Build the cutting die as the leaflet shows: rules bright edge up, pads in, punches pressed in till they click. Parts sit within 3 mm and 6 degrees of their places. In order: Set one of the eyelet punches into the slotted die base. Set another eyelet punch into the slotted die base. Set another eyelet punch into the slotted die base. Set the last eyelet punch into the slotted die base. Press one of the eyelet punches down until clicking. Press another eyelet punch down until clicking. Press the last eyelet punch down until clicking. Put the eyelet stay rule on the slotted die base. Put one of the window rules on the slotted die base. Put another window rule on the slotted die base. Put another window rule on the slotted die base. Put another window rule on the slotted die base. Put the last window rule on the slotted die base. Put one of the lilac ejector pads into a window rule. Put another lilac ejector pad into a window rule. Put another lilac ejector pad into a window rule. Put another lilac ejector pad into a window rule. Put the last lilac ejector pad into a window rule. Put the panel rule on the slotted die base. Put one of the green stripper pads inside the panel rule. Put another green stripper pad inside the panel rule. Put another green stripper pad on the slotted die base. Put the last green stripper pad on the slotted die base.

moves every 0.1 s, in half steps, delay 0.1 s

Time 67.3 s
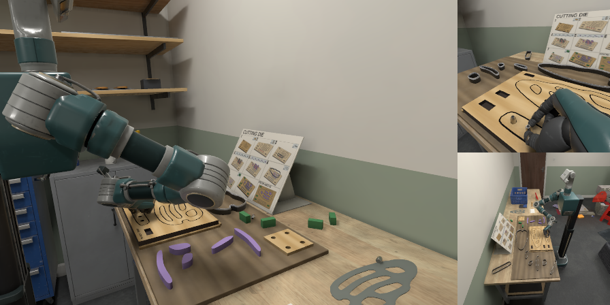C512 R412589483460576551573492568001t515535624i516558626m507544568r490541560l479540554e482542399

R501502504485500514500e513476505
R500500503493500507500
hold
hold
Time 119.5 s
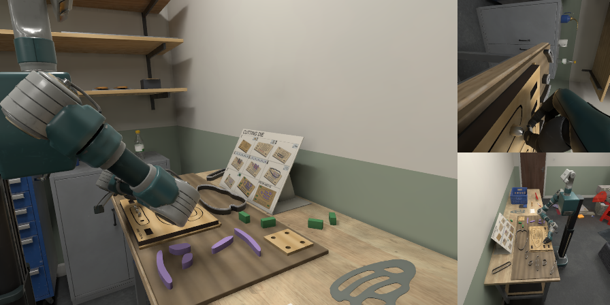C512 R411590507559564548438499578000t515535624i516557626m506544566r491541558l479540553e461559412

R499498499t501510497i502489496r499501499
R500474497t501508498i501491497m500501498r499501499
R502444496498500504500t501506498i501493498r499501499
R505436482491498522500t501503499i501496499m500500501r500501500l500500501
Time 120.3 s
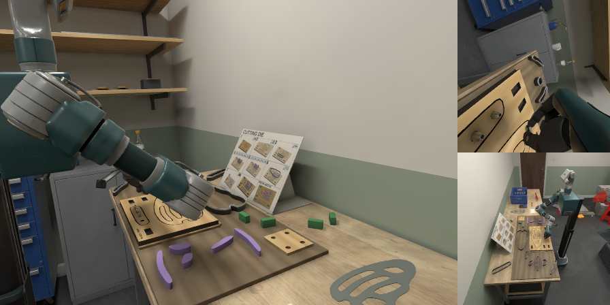C512 R414578497530588538436489576001t515534624i516557626m507544566r490542559l478540553e474551404

R520498448473488559500i501495498
R520498448471486557500t501506498i501493498
R522500447471486557500t501507498m500500499
R523500451471484557500r500500499e513494441
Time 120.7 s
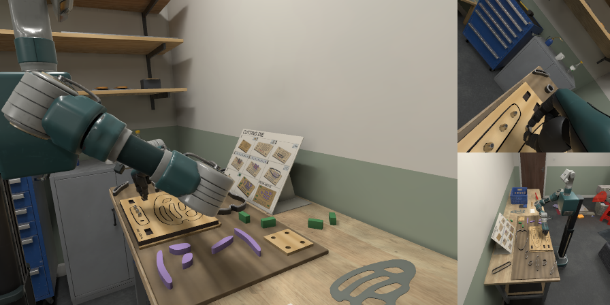C512 R417577485488597519435478573001t516535624i516557626m507544567r490542560l479540554e484543390

R521502453473482559500m500501499l500501499e492522447
R517504451473480559500e484528463
R517506451471478557500
R517518454473476553500
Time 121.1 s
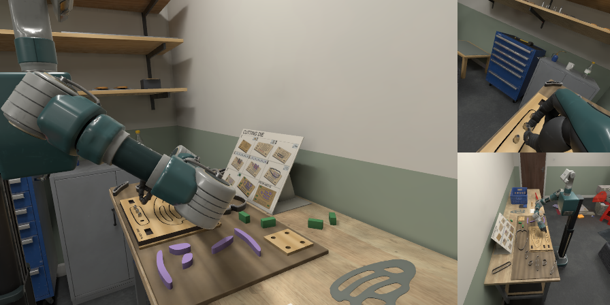C512 R421577473449586495437466570001t516535624i516557626m507544566r490542559l478541553e481548382

R514534459476478547500
R507546472485484531500
R500550486493492512500
R497534497t500506498i501494498
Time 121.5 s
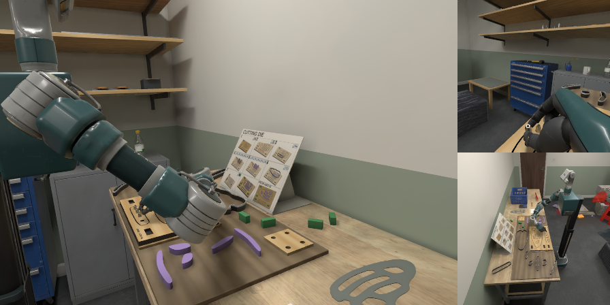C512 R423585467432570480438459567001t516535624i516557626m507545566r490542559l478541553e476554382

R497514500497500500500t500505499i501495499r500500501l500499501
Rm500499501
hold
Rm500500502l501500501
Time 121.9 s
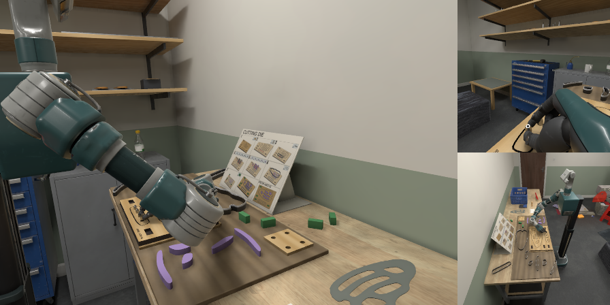C512 R423587467431570479438459567001t515535624i516557626m507544567r490542560l478540554e476555382

hold
hold
R497500503
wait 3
R497500503
R498500504503500500500
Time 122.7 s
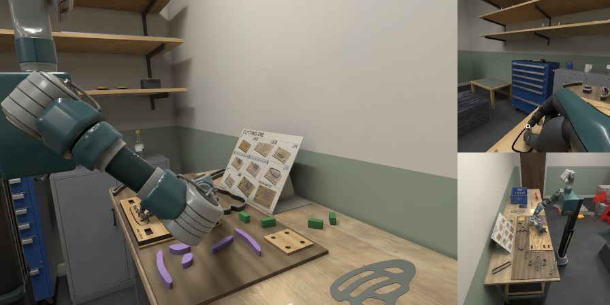C512 R423587467432570479438460567001t515535624i516557626m507544568r490542560l479540555e475555383

R498502504504500502500
R499504501
R497506500
R497506500
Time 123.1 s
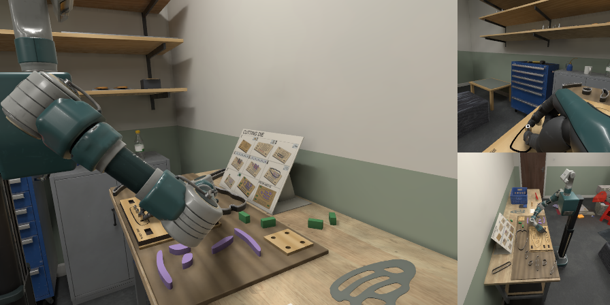C512 R423588467431570480438458566001t515535624i516557626m507544568r490542560l479540555e475555383

R497504500499500499500
R497502500497500497500
R499502499496500496500
R500502500495500494500
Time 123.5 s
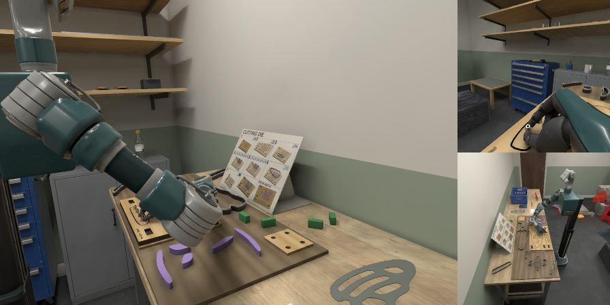C512 R423588467432570479438460567001t515535624i516557626m507544568r490542560l479540555e475555383

R499500501493500493500
R496500504490500490500
R496500504490500490500
hold
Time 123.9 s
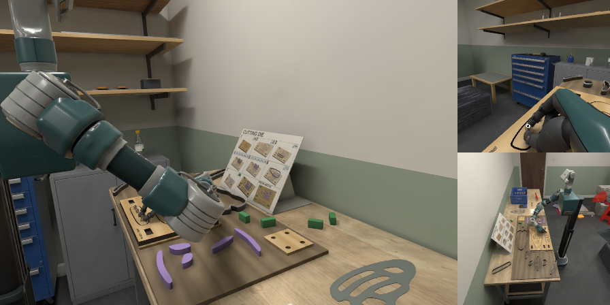C512 R423589467437573474435468569001t515535624i516558627m507544568r490542560l479540555e477553385

R497500500497500497500
hold
hold
Re504494502
